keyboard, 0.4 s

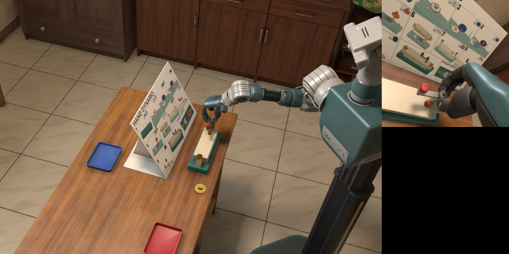R 158 1329 1396, -1 100 -1, -86 -1 51, 10, tips 15 35 124, 24 60 125, 7 58 125, -10 43 55, -22 42 51. Base. Camera 1481, 4 70 71, 100 -6 0

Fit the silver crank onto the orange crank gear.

> d4 f9 s1 k2 j1 x10
